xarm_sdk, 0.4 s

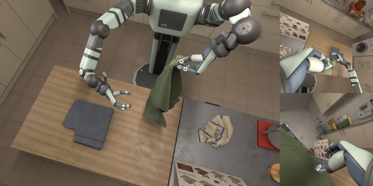R 622 -120 363, -27 95 -18, 96 27 0, 50, tips 13 8 105, 17 71 106, 3 70 105, -11 71 102. L 562 44 669, -9 -92 -38, -63 -25 74, 0, tips 17 -36 104, 19 -45 106, 4 -35 104, -10 -38 102. Base. Camera 889 -22 1142, -37 -6 -93, -24 97 3
right.set_servo_cartesian([621.7, -119.9, 362.8, -179.5, -79.7, 105.4])
right.set_gripper_position(529)
right.move_thumb(12.5, 7.9, 104.9)
right.move_index(17.3, 70.8, 105.7)
right.move_middle(3.1, 70.5, 105.4)
right.move_ring(-10.6, 71.3, 102.4)
left.set_servo_cartesian([561.8, 44.4, 668.5, 117.4, -33.9, -21.5])
left.set_gripper_position(0)
left.move_thumb(16.8, -36.3, 104.2)
left.move_index(18.7, -44.9, 106.3)
left.move_middle(3.8, -35.1, 103.6)
left.move_ring(-10.4, -37.9, 102.5)
base.move(0.0, 0.0, 0.0)

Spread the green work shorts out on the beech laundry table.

right.set_servo_cartesian([621.5, -119.6, 362.9, -179.4, -79.7, 105.4])
right.set_gripper_position(531)
right.move_thumb(12.6, 8.2, 105.0)
right.move_index(17.2, 70.7, 105.7)
right.move_middle(3.0, 70.5, 105.4)
right.move_ring(-10.6, 71.1, 102.4)
left.set_servo_cartesian([555.8, 42.8, 668.7, 110.9, -22.9, -8.0])
left.move_thumb(19.8, -76.5, 74.6)
left.move_index(13.6, -14.4, 88.4)
left.move_middle(4.7, -25.4, 96.7)
left.move_ring(-10.3, -38.6, 102.4)
base.move(-0.1, 0.1, 0.0)
